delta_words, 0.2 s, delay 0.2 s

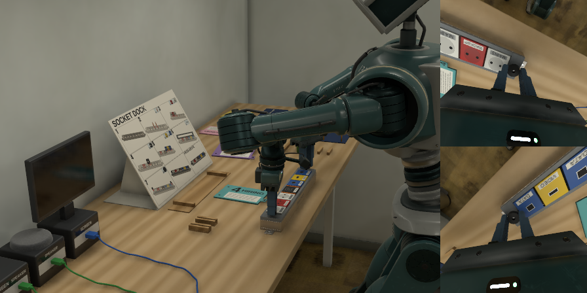R 266 696 1858, 1 100 -1, -73 0 -68, 23. L 125 694 1511, 0 100 0, -21 0 -98, 24. Base. Camera 757, -1 32 95, 100 2 0

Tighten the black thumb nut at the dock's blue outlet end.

R right 0 tipaway 1 cw 55 close 23 L right 0 cw 55 close 24 B500500500
